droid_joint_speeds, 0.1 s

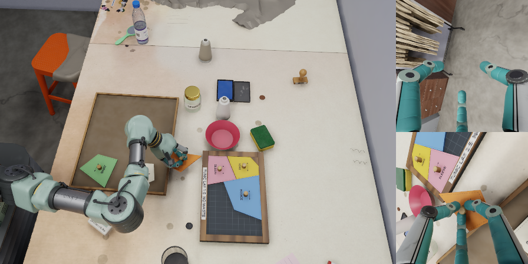R joints 59 111 -61 116 -146 106 62, 244 -686 830, 3 -52 -85, -5 85 -53, 11, tips 0 -12 146, 12 6 147, -13 6 147. L joints 61 0 48 138 -8 -128 69, 343 568 889, 28 74 -61, 70 -59 -40, 73, tips 0 45 146, 39 -22 146, -39 -22 146. Torso joints 159. Base. Camera -345 -798 1987, 52 4 -85, 7 -100 -1

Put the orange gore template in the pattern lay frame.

[-0.18, -0.08, 0.07, -0.67, -0.05, 0.30, 0.23, 1.00, 0.000, 0.000, 0.000, 0.000, 0.000, 0.000, 0.004, 0.015, 0.001, 0.00, 0.00, 0.00, 0.00, 0.00, 0.00, 0.00, 0.48, 0.000, 0.000, 0.000, 0.000, 0.000, 0.000, 0.000, 0.000, 0.000, 0.000, 0.000, 0.000, 0.00]
